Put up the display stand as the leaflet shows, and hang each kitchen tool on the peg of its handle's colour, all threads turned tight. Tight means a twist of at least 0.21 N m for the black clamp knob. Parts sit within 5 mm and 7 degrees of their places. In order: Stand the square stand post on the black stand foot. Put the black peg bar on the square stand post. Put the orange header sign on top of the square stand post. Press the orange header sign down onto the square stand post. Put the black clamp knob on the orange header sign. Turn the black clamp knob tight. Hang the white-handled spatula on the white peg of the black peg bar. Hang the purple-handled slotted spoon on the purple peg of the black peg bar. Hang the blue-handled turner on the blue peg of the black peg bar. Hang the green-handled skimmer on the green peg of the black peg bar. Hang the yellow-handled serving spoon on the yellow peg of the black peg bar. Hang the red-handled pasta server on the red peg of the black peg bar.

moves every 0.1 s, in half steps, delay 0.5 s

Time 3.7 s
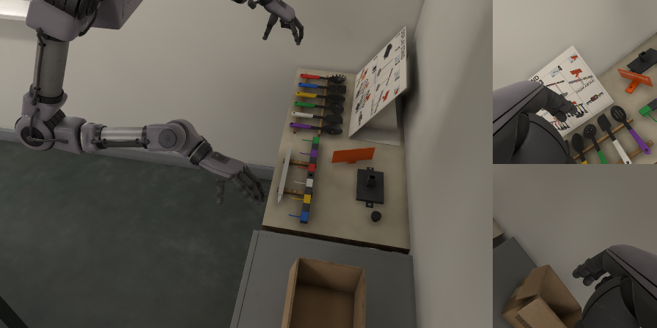C546 R493710427526585455592464485096t515488623i526605624m505606625r484606622l460602603e376665443 L528696594500600500402500520096t515512623i526395624m505394625r489460566l473463560e430644633

B499500497
B498501490
B496503480
B494504470
B492505460
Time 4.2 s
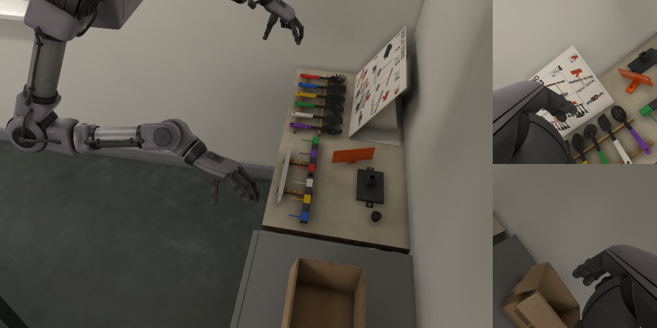C546 R491710426525585454593465485096t515488623i526605624m505606625r484606622l460602603e375665443 L529696594500600500402500520096t515512623i526395624m505394625r489460566l473463560e430644633

B490507452
B488508444
R499500502 B487509437
B486509433
B486510428
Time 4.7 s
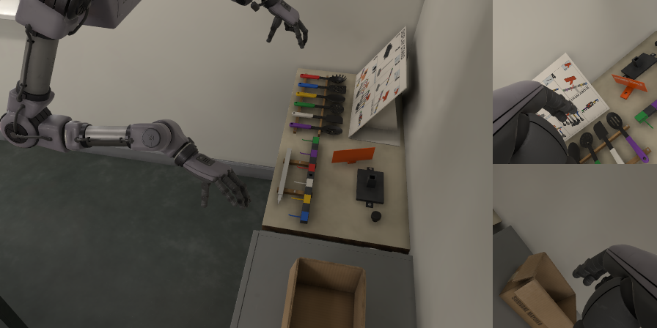C546 R481710422521585452591465477096t515488623i526605624m505606625r484606622l460602603e367665449 L533696586500600500404500529096t515512623i526395624m505394625r489460566l473463560e438644633

B485510424
B484511421
B484511421
B484512420
B485511424
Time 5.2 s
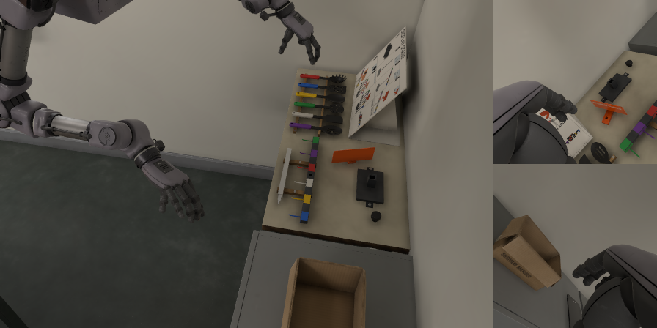C546 R451710416509585449583465456096t515488623i526605624m505606625r484606622l460602603e347665469 L541696562500600500414500551096t515512623i526395624m505394625r489460566l473463560e460645631

B485510426
B486509432
B487509437
B489508444
B490507451
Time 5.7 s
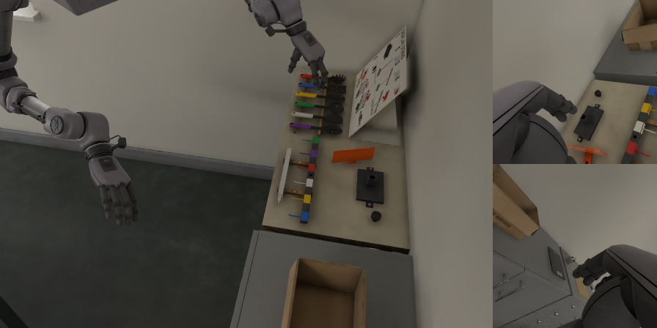C546 R413710418493585449566465433096t515488623i526605624m505606625r484606622l460602603e329665500 L543696530500600500433500575096t515512623i526395624m505394625r489460566l473463560e487645620

B491505458
B493504467
B495503477
B498502487
hold
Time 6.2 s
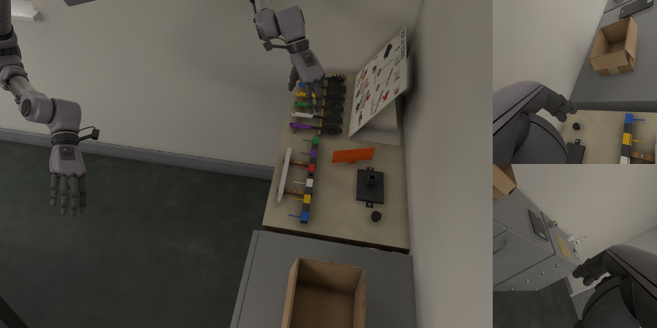C546 R385710427481585451548465420096t515488623i526605624m505606625r484606622l460602603e323665526 L538696506500600500453500588096t515512623i526395624m505394625r489460566l473463560e504644607

hold
hold
hold
hold
R500502500 L500502500
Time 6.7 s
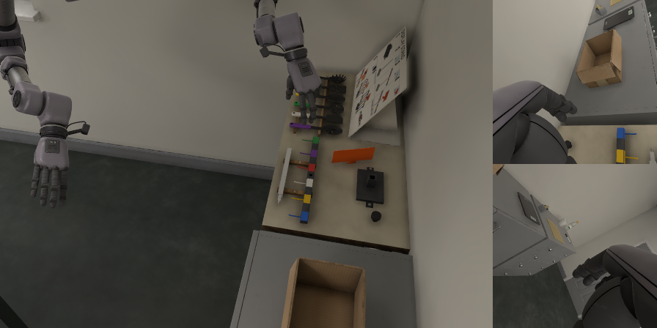C546 R377710432477585453542465416096t515488623i526605624m505606625r484606622l460602603e323665535 L535696499500600500459500591096t515512623i526395624m505394625r489460566l473463560e509644601

R500508500e500508500 L500508500e500508500
R500520500e500520500 L500520500e502520501
R500532500e498534499 L500532500e502532501
R500540500e500540500 L500542500e498542499
R500550500e503542502 L500550500e492552497
R500552500e503542502 L500552500e488554497
R500546500e502542501 L500546500e494546498
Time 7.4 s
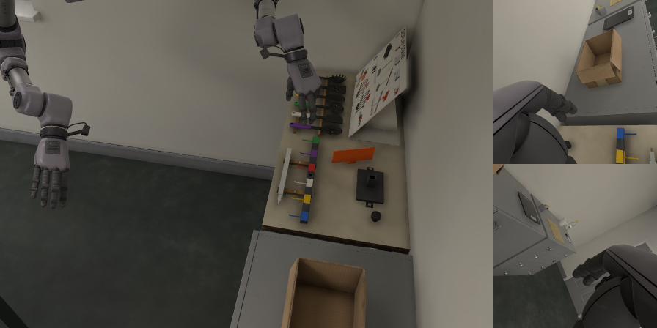C546 R377712431477585453542465416096t515488623i526605624m505606625r484606622l460602603e323667535 L535699499500600500459500591096t515512623i526395624m505394625r489460566l473463560e509647602

R500540500e500540500 L500540500e500540500
R500536500e498538499 L500534500e504536500
R500538500e498540499 L500538500e502538501
R500540500e500540500 L500542500e500542500
R500542500e500540500 L500542500e498542499
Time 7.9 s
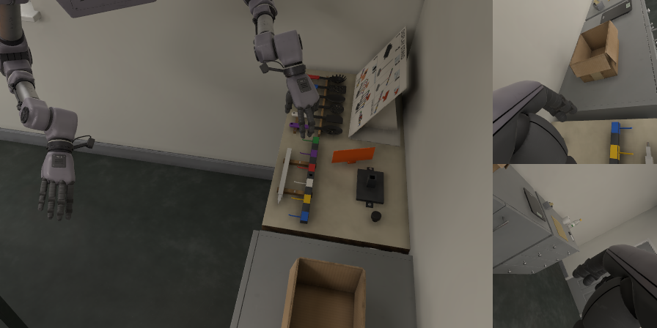C546 R377725431477585453542465416096t515488623i526605624m505606625r484606622l460602603e323678536 L535712499500600500459500591096t515512623i526395624m505394625r489460566l473463560e507660601

R500538500e500540500 L500536500e502538501
R500536500e500540500 L500536500e502538501
R500540500e498540499 L500540500e502540501
R500540500e500540500 L500540500e500540500
R500540500e500540500 L500540500e500540500
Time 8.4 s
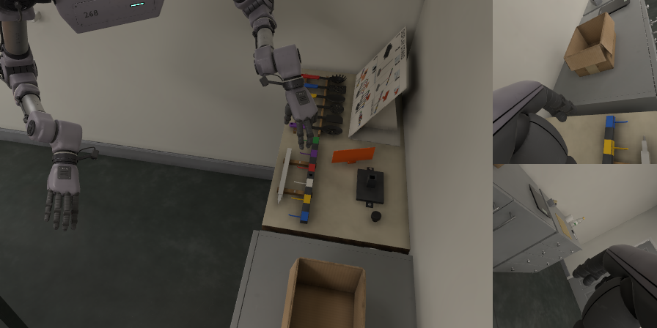C546 R377736431477585453542465416096t515488623i526605624m505606625r484606622l460602603e323689536 L535723499500600500459500591096t515512623i526395624m505394625r489460566l473463560e507671601

R500538500e500540500 L500538500e500540500
R500538500e500538500 L500538500e500538500
R500536500e498538499 L500536500e504536500
R500526500e494538498 L500526500e515524502
R500514500e494524498 L500514500e512512503
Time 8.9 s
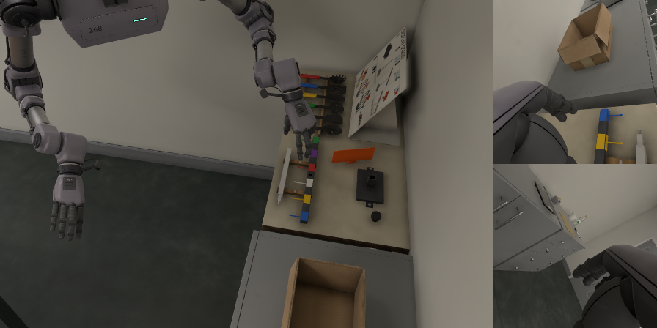C546 R377747431477585453542465416096t515488623i526605624m505606625r484606622l460602603e323700536 L535733499500600500459500591096t515512623i526395624m505394625r489460566l473463560e507682601

hold
hold
hold
hold
hold
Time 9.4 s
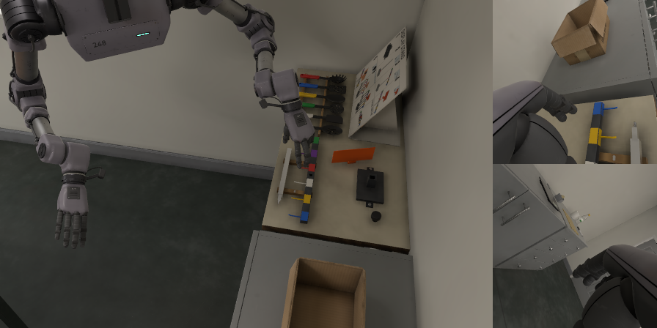C546 R377755431477585453542465416096t515488623i526605624m505606625r484606622l460602603e322710535 L535741499500600500459500591096t515512623i526395624m505394625r489460566l473463560e509689602

L500506500501494498500t500497501i500503501m500503500
L501512503502488497500t500493501i499507501m500507500
L500524504504478493500t500490501i499509501m500510500
L500536507509466489500t500490500i499510500m500511500
L496546507513456487500t500490500i499510500m500511500
L492550505518450487500t500490500i499510500m500511500
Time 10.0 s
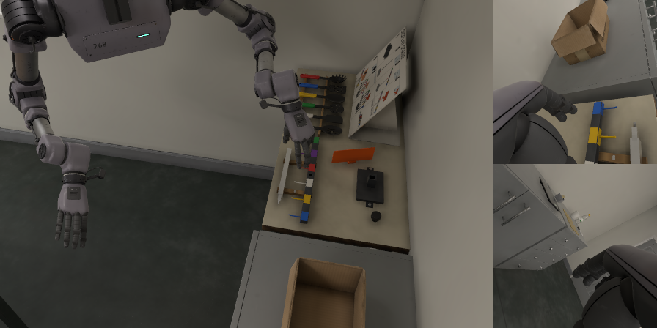C546 R377755431477585453542465416096t515488623i526605624m505606625r484606622l460602603e323710535 L535741499500600500459500591096t515512623i526395624m505394625r489460566l473463560e507691601

L492548502521448485500t500489500i499510500m500511500
L490546501525450483500t500489500i499510500m500511500
R500500500 L487544501527452484500t500489500i499510500m500511500
L486544500530452483500t500489500i499511500m500511500
L485538498528458482500t500490500m500507500
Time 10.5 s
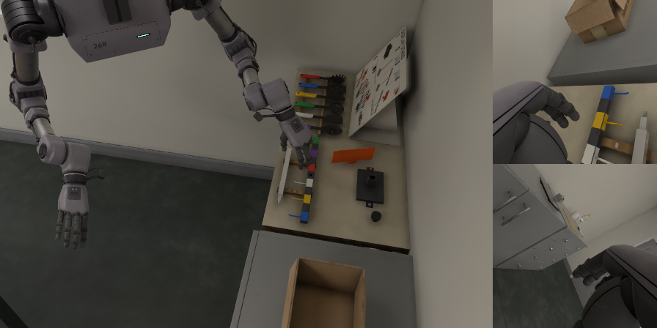C546 R377755431477585453542465416096t515488623i526605624m505606625r484606622l460602603e323710535 L535750501507599509433498575073t515498624i524410626m505409625r489460566l473463560e481712587

L486530496524466485500t500492500i499506500m500505500
L489522498519476489500t500498500i500504500m500504500
L494512501512486493500t500501500m500501500
L497506501505494496500t500492499i500506499m500505499r500500499l500500499
Lt500499500i500501500m500501500r500499500l500500499
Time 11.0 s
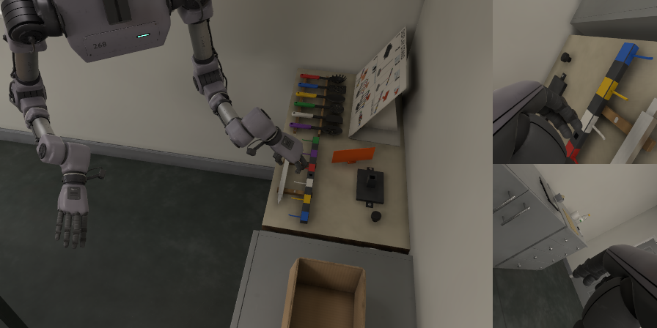C546 R377755431477585453542465416096t515488623i526605624m505606625r484606622l460602603e323710535 L532762502510593537407496536040t515481624i523426626m505427625r489460566l473463560e461720561

Lt500497499i500501499m500502499r500499500
Lt500502500i500498500m500499500r500500501l500500501
L501502503l500500501
L501510506
L502518511
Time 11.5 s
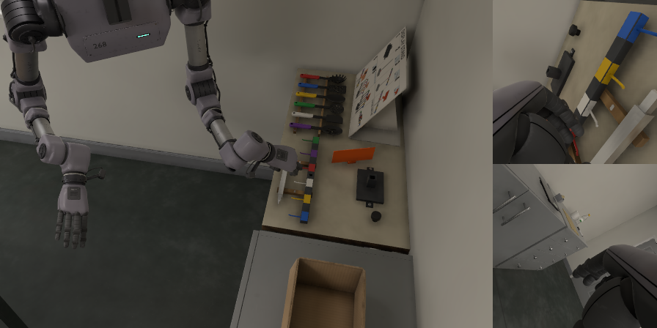C546 R377755432477585453542465416096t515488623i526605624m505606625r484606622l460602603e323710535 L530766502510587549402500520026t515473624i522434625m505432625r489460566l473463559e459720553

L503530518
L503540525
L503542525
L503532518t500499500i500501500m500501500
L502522511t500497500r500500499
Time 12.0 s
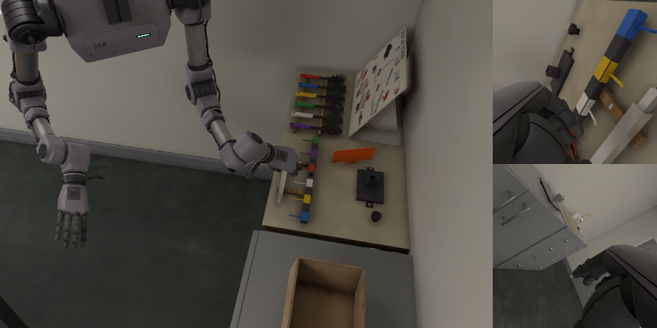C546 R377755431477585453542465416096t515488623i526605624m505606625r484606622l460602603e323710535 L530768503510587549402500520027t515474624i522432625m505432625r489460566l473463560e459720554

L503512507t501485496i499507498m500506498r500500498l500500498
Lt500499500i500501500m500501500r500500499l500500499
L500502500t501492498i500504499m500504499r500500499
Lt502483494i499509497m500508497r500500498l500499498
L500500500t504468485i499518494m500516493r500500497l500500497
